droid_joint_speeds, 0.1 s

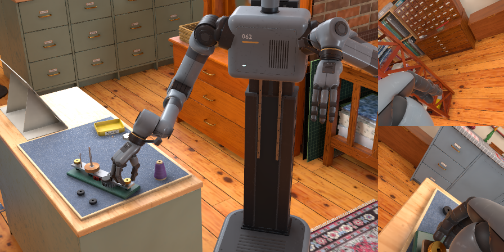R joints -9 27 -4 106 -3 -71 56, 501 -428 72, 0 2 -100, 73 -69 -1, 24, tips 17 26 123, 25 67 124, 6 67 124, -14 43 57. L joints 44 64 -19 128 59 -98 53, 564 218 443, 0 1 -100, -100 1 0, 96, tips 17 13 122, 29 -106 123, 6 -107 125, -18 -107 121. Torso joints 719. Base. Camera 1977 253 1094, -85 -26 -45, -27 96 -3

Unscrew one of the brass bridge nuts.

[0.72, -0.53, 0.05, -0.73, -0.81, -1.31, 1.64, 0.75, 0.000, 0.000, 0.000, 0.000, 0.000, 0.000, 0.000, 0.000, 0.000, 0.000, 0.000, 0.000, 0.00, 0.00, 0.00, 0.01, 0.00, 0.00, 0.01, 0.00, 0.000, 0.000, 0.000, 0.000, 0.000, 0.000, 0.000, 0.000, 0.000, 0.000, 0.000, 0.000, 0.002, 0.000, 0.000, 0.00]
